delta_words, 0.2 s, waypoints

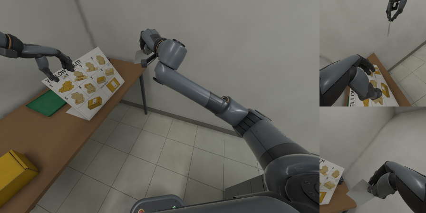R -69 239 554, -32 70 63, -32 -71 63, 0, tips 17 38 123, 24 52 125, 6 51 124, -14 43 56. L -391 280 427, 4 100 8, -38 9 -92, 52, tips 17 -12 124, 27 -81 125, 6 -81 125, -16 -81 121. Base. Head -7 49. Camera 1378, 0 75 66, 100 0 0

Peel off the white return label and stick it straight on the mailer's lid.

R down 1 away 2 tipaway 0 open 1t501506498i500496499m500498499r500500500 L left 1 down 1 away 1 tipaway 0 open 1t500500500i500500500m500500500r500500500 B474500492
